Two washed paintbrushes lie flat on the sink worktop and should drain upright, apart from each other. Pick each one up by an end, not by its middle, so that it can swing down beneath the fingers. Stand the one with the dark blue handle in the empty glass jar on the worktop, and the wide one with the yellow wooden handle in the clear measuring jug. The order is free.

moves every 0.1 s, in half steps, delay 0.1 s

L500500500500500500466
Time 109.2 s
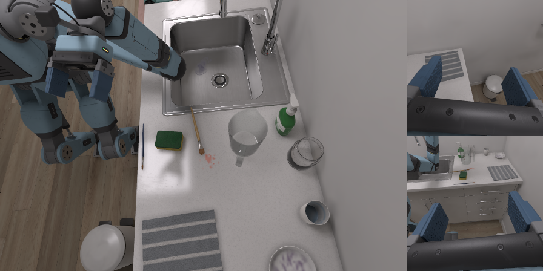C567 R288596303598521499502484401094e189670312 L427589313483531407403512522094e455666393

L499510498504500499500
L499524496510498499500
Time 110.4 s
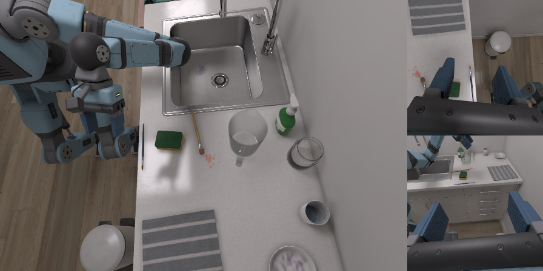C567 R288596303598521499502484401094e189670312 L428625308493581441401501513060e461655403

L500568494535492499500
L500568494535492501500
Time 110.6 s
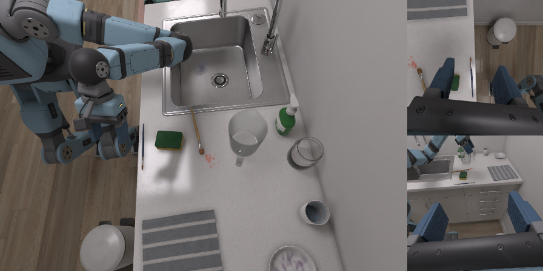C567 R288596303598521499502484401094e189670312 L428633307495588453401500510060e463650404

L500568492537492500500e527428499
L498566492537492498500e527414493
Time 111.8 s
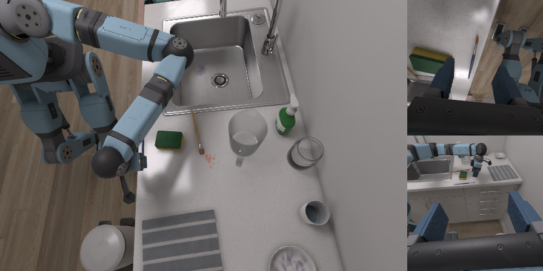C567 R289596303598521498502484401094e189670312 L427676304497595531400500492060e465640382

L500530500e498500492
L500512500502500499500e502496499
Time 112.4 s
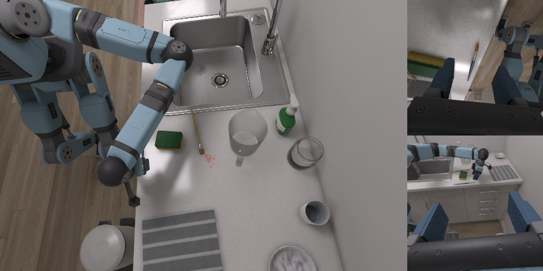C567 R288596303598521499502484401094e189670312 L427679304497594534400500491053e465639381

L498514517e508480512
L498524530e513470524
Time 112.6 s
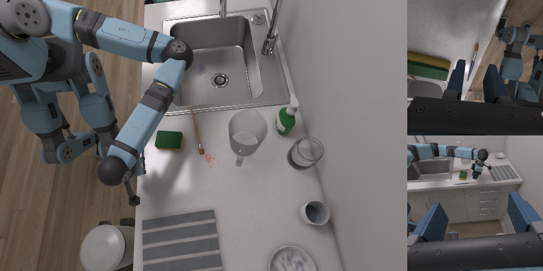C567 R288596303598521499502484401094e189670312 L427681306497594535400500491026e466638383

L495534536
L496542532
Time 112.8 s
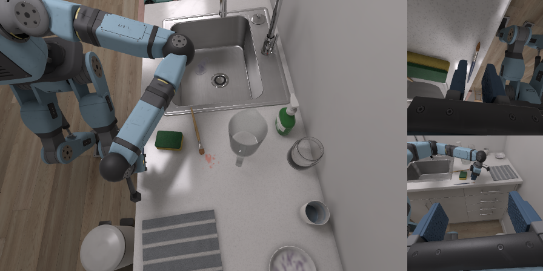C567 R288596303598521499502484401094e189670312 L426685310497594535400500491026e467635386

L498542521
L499536513
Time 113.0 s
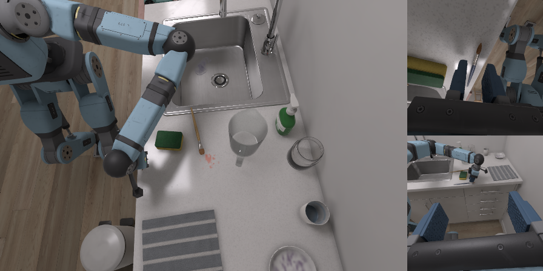C567 R288596303598521499502484401094e189670312 L426689312497594534400500491026e467635388

L500528506
L501516502
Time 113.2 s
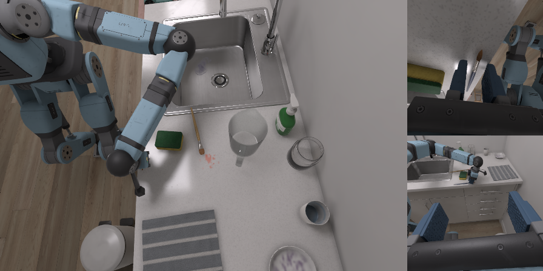C567 R288596303598521499502484401094e189670312 L426693313497594535400500491026e467635388

hold
hold
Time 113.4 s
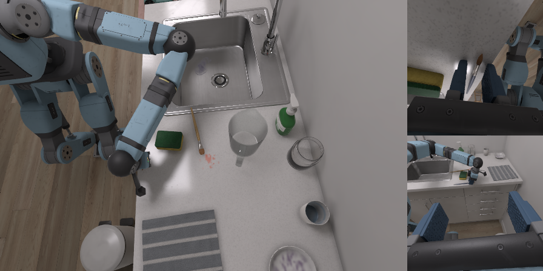C567 R288596303598521499502484401094e189670312 L426693313497594534400500491026e467636388

L500502500500500500474
hold
hold
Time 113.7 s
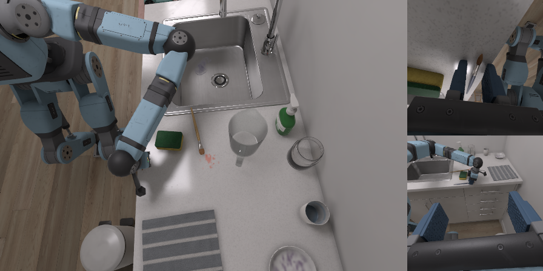C567 R288596303598521499502484401094e189670312 L426693313497594534400500491026e467635388

hold
hold
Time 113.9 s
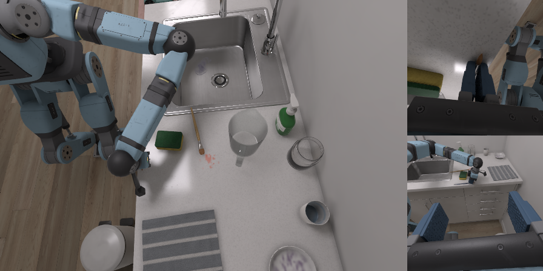C567 R288596303598521499502484401094e189670312 L426693313497594534400500491005e467636388

hold
hold
L500492500
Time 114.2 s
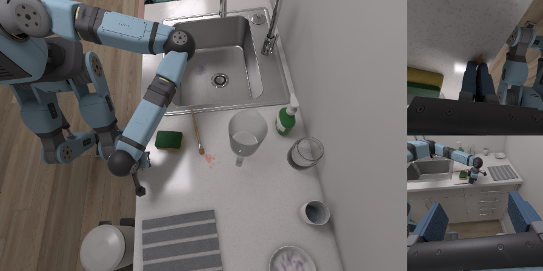C567 R288596303598521499502484401094e189670312 L426693313497594534400500491005e467636388

L502476499
L509456495497498497500
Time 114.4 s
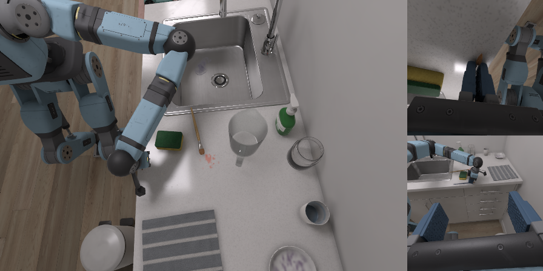C567 R289596303598521499502484401094e189670312 L426691313497594534400500491005e467635388

L519438493492496494500
L539430489487492491500
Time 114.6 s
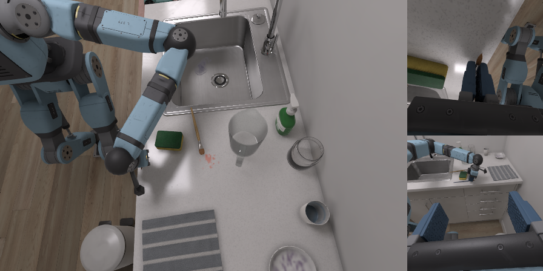C567 R288596303598521499502484401094e189670312 L428684312499595531401502489005e468632389

L560430484482490486500
L575430480479488483500
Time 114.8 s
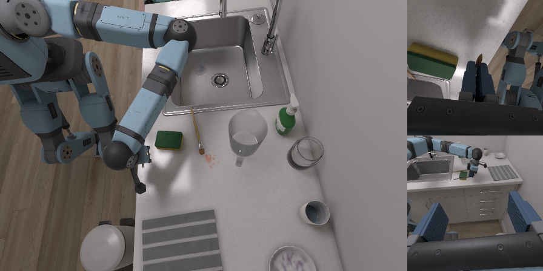C567 R288596303598521499502484401094e189670312 L435676311503597525401507485005e470626392

L579432478478486481500
L579432477478486481500
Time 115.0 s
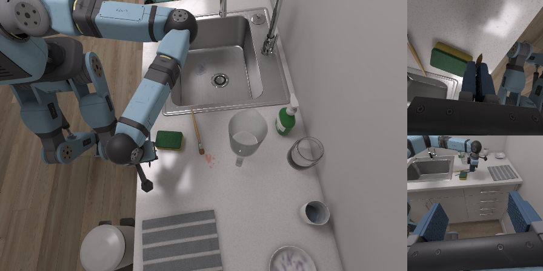C567 R288596303598521499502484401094e189670312 L444668308508598517403512479005e471621396

L579432477478486481500
L579432478478486481500
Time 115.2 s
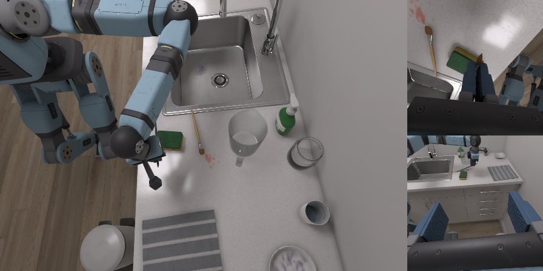C567 R288596303598521499502484401094e189670312 L453661306515598510405517473005e471617398

L579432478478488481500
L579430478478488479500
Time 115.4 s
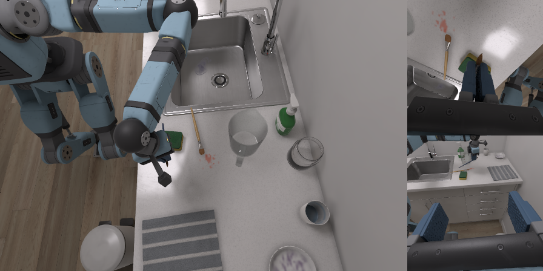C567 R288596303598521499502484401094e189670312 L462653304522598502408521466005e471614400

L579430478478486479500
L581432478478486481500
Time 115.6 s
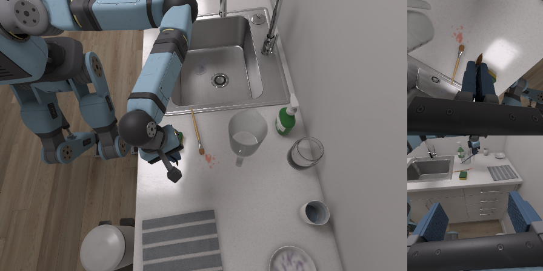C567 R288596303598521499502484401094e189670312 L470645301529596495412525460005e471612402

L584436479478488481500
L586440483478488481500
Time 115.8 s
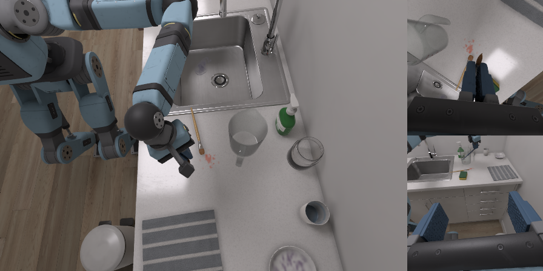C567 R288596303598521499502484401094e189670312 L480638299536593489416527453005e471611402

L589444486478486481500
L594450487476486482500
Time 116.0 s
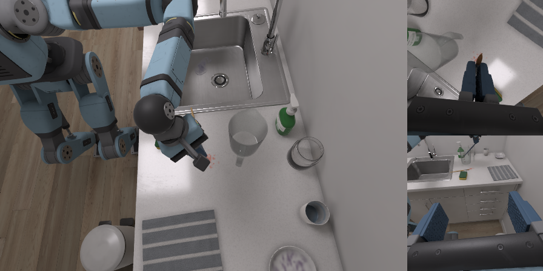C567 R288596303598521499502484401094e189670312 L490631297543589484421529446005e471611403

L599456490476488480500
L600462494478488479500
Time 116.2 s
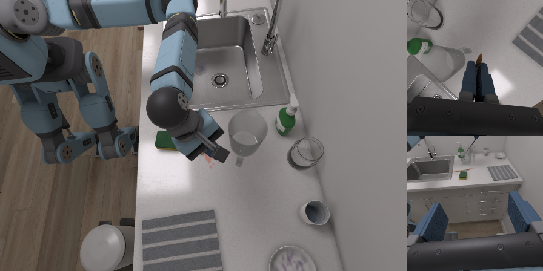C567 R288596303598521499502484401094e189670312 L501626296550584478426529440005e471610404

L603470497478486481500
L606478500478486481500
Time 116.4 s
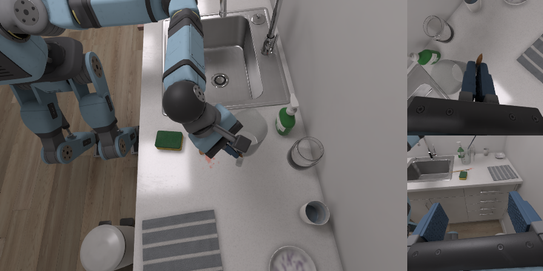C567 R288596303598521499502484401094e189670312 L512622296557578475431529434005e471609404

L607486504478488479500
L605494507478488479500
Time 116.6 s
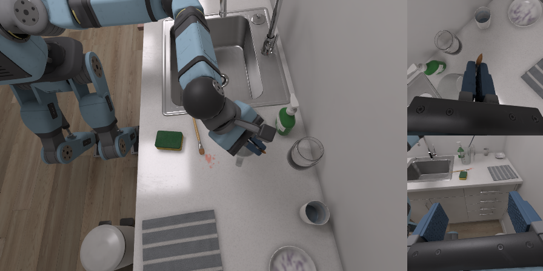C567 R288596303598521499502484401094e189670312 L524621297565571472437529428005e471608405

L605502511476486482500
L605510513476486482500
